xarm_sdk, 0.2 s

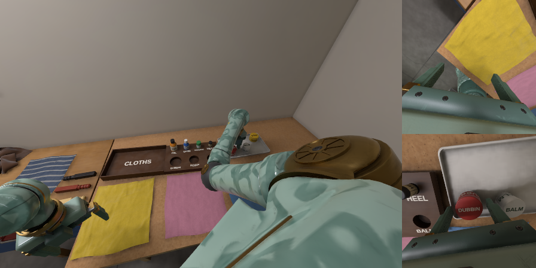R 362 -512 39, 0 0 -100, -41 -91 0, 76. L 416 132 135, 0 0 -100, -1 -100 0, 110. Base. Head -43 43. Camera 119 -57 601, 54 -50 -68, -68 -73 0
right.set_servo_cartesian([361.6, -512.0, 39.4, 179.8, 0.0, -24.3])
right.set_gripper_position(585)
left.set_servo_cartesian([416.5, 131.5, 134.6, -180.0, -0.1, -0.5])
left.set_gripper_position(850)
base.move(0.0, 0.0, 0.0)
head.move(-43.0, 42.9)

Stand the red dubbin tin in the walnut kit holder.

right.set_servo_cartesian([361.9, -512.1, 38.9, 179.8, 0.0, -24.3])
right.set_gripper_position(547)
left.set_servo_cartesian([416.4, 131.4, 134.6, -180.0, -0.1, -0.5])
head.move(-42.9, 42.9)
